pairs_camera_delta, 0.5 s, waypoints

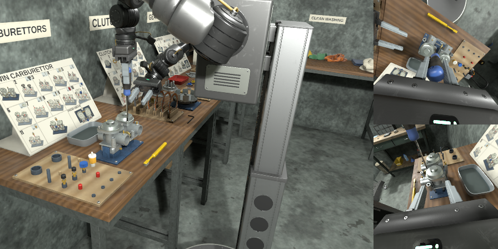R -199 -98 1250, -36 70 -61, -93 -20 32, 48. L -206 -160 1079, -2 92 40, -9 39 -92, 33. Base. Camera 1428, 6 -92 -40

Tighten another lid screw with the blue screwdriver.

R: position x=+0 y=+0 z=+0 | L: position x=-3 y=+4 z=-2 rotation rx=-4.4 ry=+62.3 rz=+27.0 grip=-33 | base forward=+0 left=+0 turn_left=+0.0
